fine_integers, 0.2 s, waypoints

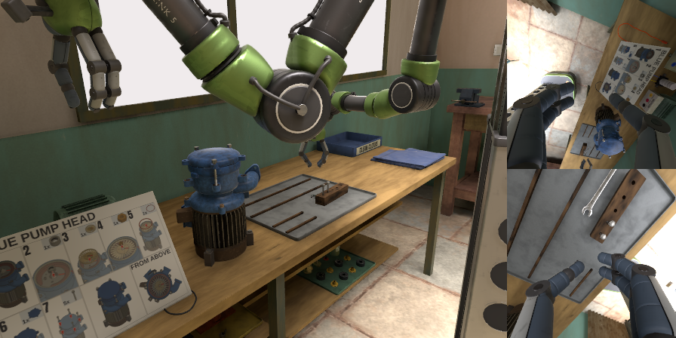R 452 -396 179, -6 -1 -100, -92 -39 6, 19, tips 0 -19 146, 12 18 146, -12 18 146. L 474 509 538, 0 -1 -100, 100 -6 0, 50, tips 0 34 145, 12 -33 147, -12 -33 146. Base. Camera 5 854 592, 47 -83 -31, -87 -48 -4
45228,-39596,17941,25856,-17136,-648,1947,0,-1901,14551,1151,1755,14635,-1152,1756,14613,47401,50935,53784,22857,21459,-8,5014,0,3436,14529,1152,-3298,14672,-1152,-3277,14625,0,0,0

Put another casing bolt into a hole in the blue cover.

43082,-44166,14801,24712,-18484,-665,1924,0,-1884,14552,1151,1767,14630,-1152,1768,14608,47401,50930,53782,22863,21466,-1,4986,0,3459,14567,1151,-3307,14666,-1152,-3255,14628,-6,16,0
